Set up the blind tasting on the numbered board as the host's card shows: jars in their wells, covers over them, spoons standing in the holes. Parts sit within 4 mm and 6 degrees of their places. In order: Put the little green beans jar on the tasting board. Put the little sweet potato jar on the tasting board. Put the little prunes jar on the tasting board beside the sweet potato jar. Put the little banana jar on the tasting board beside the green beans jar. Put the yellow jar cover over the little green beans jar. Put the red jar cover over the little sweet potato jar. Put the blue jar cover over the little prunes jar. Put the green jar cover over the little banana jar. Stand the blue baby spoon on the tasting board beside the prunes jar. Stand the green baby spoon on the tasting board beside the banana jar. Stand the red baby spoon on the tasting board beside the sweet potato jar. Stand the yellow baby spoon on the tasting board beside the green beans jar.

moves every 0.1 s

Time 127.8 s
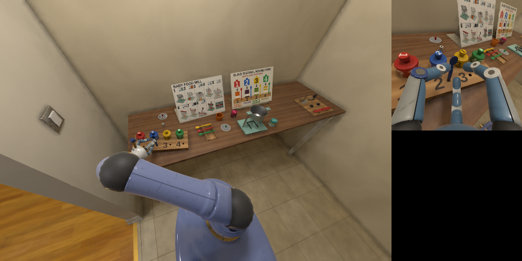C550 R434661365532532589584533458029t500478646i520511646m481511646e456579284 E486550

R507472510501509528500
R509473512501510528500
R512476515501512527500
R514480518501512526500
R516485520501512526500e517481506
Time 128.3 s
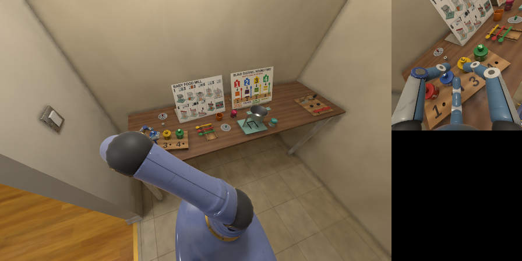C550 R440648373529547584546570445029t500478646i520511646m481511646e468562287 E486550

R517489521501514527500
R519494522501515526500
R520499522501514525500
R521502521501515525500
R522503520500516524500
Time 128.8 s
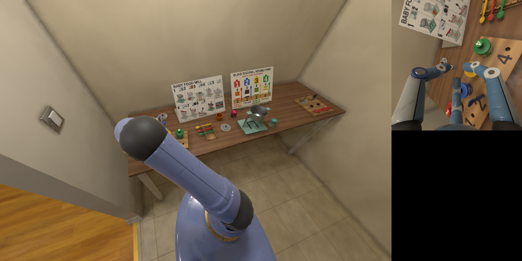C550 R451647385525559577491580441029t500478646i520511646m481511646e475556292 E486550

R521506519500516524500
R522507518501517524500
R523507517501518523500
R524507516501519523500
R525508514501519522500
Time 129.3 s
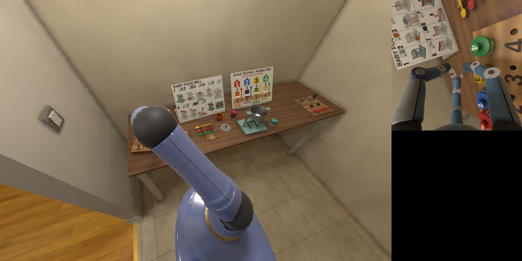C550 R464652395521569570439565455029t500478646i520511646m481511646e480554299 E486550

R525509512501519522500
R526509511501519522500
R526509510501519521500
R527509508500520521500
R528508506500521521500
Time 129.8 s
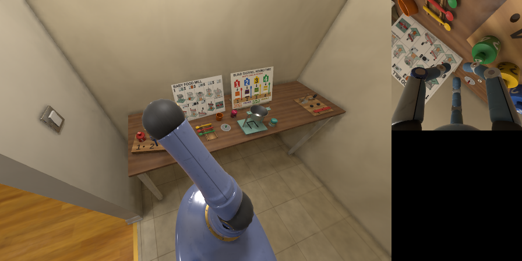C550 R478657400516576563406532486029t500478646i520511646m481511646e484553304 E486550

R528509504501521520500
R528509503501521519500
R528509502501522519500
R529508501501522519500
R528508499500522519500
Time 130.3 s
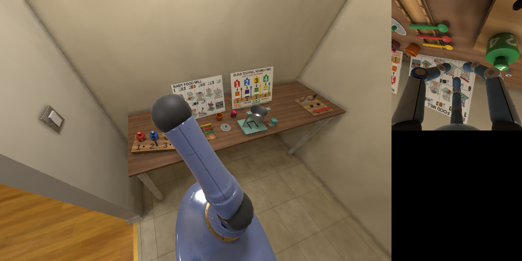C550 R494662402512580559404495527029t500478646i520511646m481511646e488553308 E486550

R528508499500522519500
R528509498501522519500
R528508497501522519500
R528508496500523518500
R529509495499523518500
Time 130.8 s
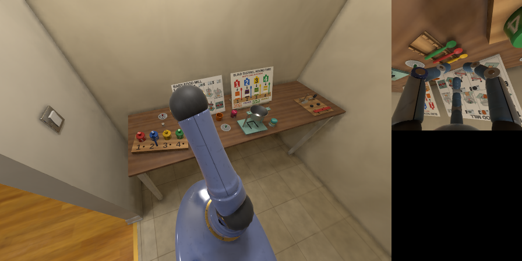C550 R509667400507583555433464564029t500478646i520511646m481511646e498551315 E486550

R527509495500522518500
R527509495500522517500
R525511498499518514500
R521514501499513511500
R513516505499509507500
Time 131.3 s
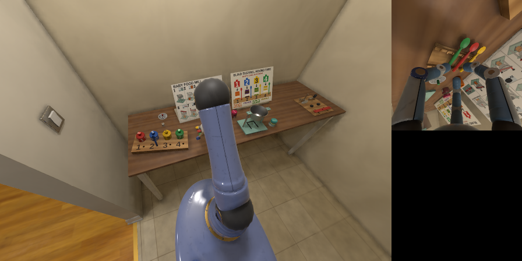C550 R523674399503585552470451582029t500478646i520511646m481511646e513551323 E486550

R505516507500505503500
R501510505500501501500
R500503502
R501500500
hold
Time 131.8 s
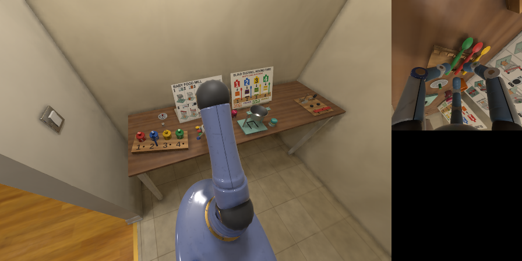C550 R523678401503585552473450582029t500478646i520511646m481511646e514555327 E486550

hold
R500505504
R501511508
R502516511
R502518512
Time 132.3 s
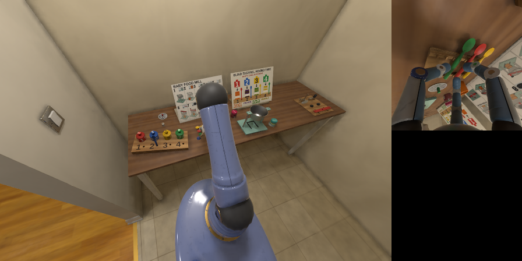C550 R524683405503585552472451583029t500478646i520511646m481511646e514559331 E486550

R502516511
R501511508
R500506503
R500502501
hold
hold
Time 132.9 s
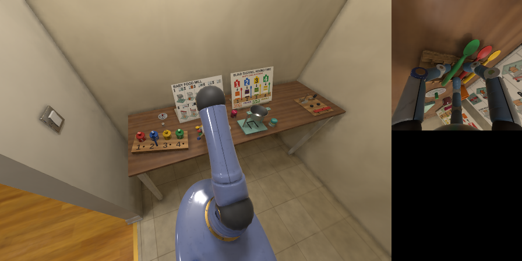C550 R524687408503585552472450582029t500478646i520511646m481511646e514564335 E486550

R501500499
R501501499t500502500i498499500m502499500
Rt500504500i496498500m504498500
Ri496498500
R500500499t500504500i496498500m504498500
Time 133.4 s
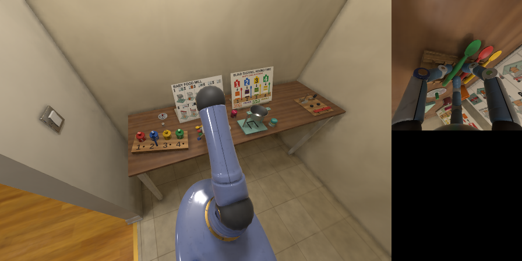C550 R524688408503585552472450582021t500482646i516510647m484509646e514564335 E486550

Rt500504500i496498500m504498500
Rt500504500i496497500m504498500
Rt500499500i496497500m504497500
Rt500501499i497498498m502498498
Rt500503498i496497497m503497497
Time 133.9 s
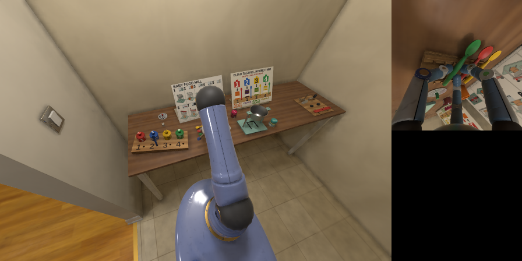C550 R524688407503585552472450582015t500483646i512508647m488508646e514564335 E486550

Rt500505498i497497498m503498498
Ri498497499m502498499
Ri499497499
Rt500504499m501497499
hold
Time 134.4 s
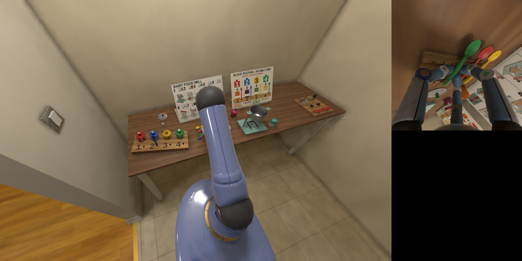C550 R524688407503585552472450582014t500484646i512508646m488508646e514564335 E486550

hold
R500498500
R500490500
R500482500500499499500
R497482498501496496500
